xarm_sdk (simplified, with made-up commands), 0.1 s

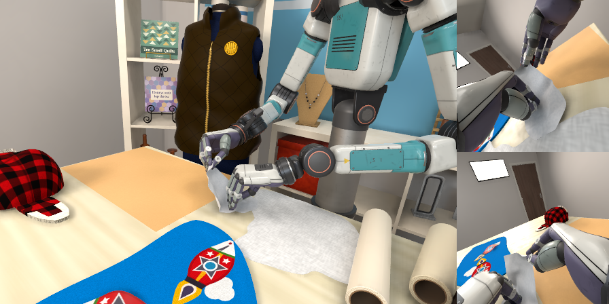R 420 108 871, 17 84 -52, 98 -8 18, 0, tips 14 46 121, 21 53 121, 3 49 124, -13 48 120, -28 50 106. L 369 156 793, 44 -8 -90, -89 14 -44, 0, tips 14 -49 120, 21 -52 120, 4 -47 123, -13 -48 120, -28 -50 106. Camera 481 741 1122, -15 -93 -32, -99 14 6
right.set_servo_cartesian([419.6, 108.1, 870.7, 160.4, -56.8, 101.7])
right.set_gripper_position(0)
right.move_thumb(14.4, 46.4, 121.4)
right.move_index(21.2, 53.0, 120.6)
right.move_middle(3.2, 49.3, 123.8)
right.move_ring(-12.7, 47.6, 119.6)
right.move_little(-28.1, 50.2, 106.2)
left.set_servo_cartesian([369.5, 156.1, 793.4, -153.7, -0.9, -99.1])
left.set_gripper_position(0)
left.move_thumb(13.7, -48.5, 120.3)
left.move_index(21.5, -51.9, 120.2)
left.move_middle(3.6, -47.1, 122.7)
left.move_ring(-12.6, -47.5, 119.6)
left.move_little(-28.1, -50.3, 106.3)

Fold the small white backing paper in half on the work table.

right.set_servo_cartesian([435.7, 105.5, 857.9, 162.7, -55.3, 99.2])
right.move_thumb(23.3, 86.0, 90.9)
right.move_index(19.3, 29.1, 108.6)
right.move_middle(5.8, 33.9, 114.9)
right.move_ring(-12.6, 48.3, 119.6)
right.move_little(-28.0, 50.5, 106.3)
left.set_servo_cartesian([368.9, 156.8, 789.5, -154.1, -0.9, -99.1])
left.move_thumb(22.5, -84.5, 92.7)
left.move_index(19.1, -27.9, 107.2)
left.move_middle(5.7, -34.4, 115.3)
left.move_ring(-12.6, -47.9, 119.8)
left.move_little(-27.9, -50.6, 106.7)
